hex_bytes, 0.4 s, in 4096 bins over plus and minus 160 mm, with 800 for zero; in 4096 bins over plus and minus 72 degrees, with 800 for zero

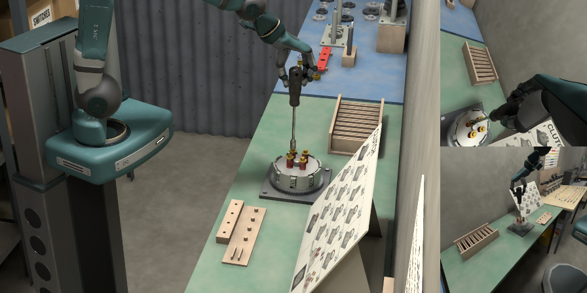R 173 746 1605, 4 99 -11, 96 -1 27, 27, tips 15 25 124, 24 67 125, 6 66 125. Base. Camera 1041, -1 50 86, 100 2 0

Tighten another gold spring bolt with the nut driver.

7F47F38157BEA1AAFEDE87FF7DE8048078217FF7FF811801800800800
